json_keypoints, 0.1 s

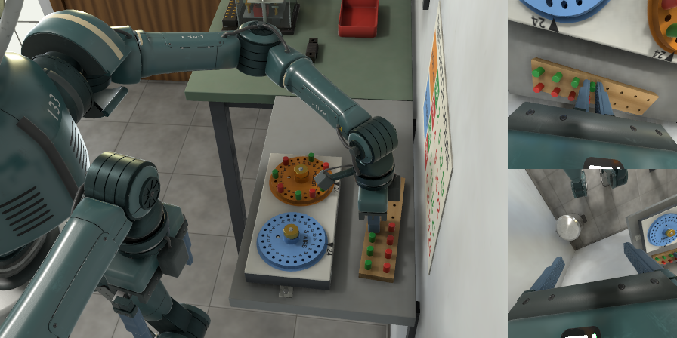R 344 -92 247, 0 0 -100, 0 100 0, 110. L 545 271 29, 6 1 -100, -19 98 0, 11. Base. Camera 653 -405 885, -31 62 -72, 93 36 -9
{"right": {"points": [343.8, -91.9, 366.9, 343.9, -156.9, 246.9, 343.8, -26.9, 246.9]}, "left": {"points": [538.2, 269.4, 148.7, 542.4, 285.8, 29.0, 548.3, 255.5, 29.0]}, "base": [0.0, 0.0, 0.000]}

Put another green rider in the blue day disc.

{"right": {"points": [343.6, -92.2, 367.0, 343.7, -157.2, 247.0, 343.7, -27.2, 247.0]}, "left": {"points": [538.1, 269.5, 157.7, 542.8, 283.9, 37.9, 547.9, 257.5, 38.0]}, "base": [-0.1, 0.0, 0.000]}
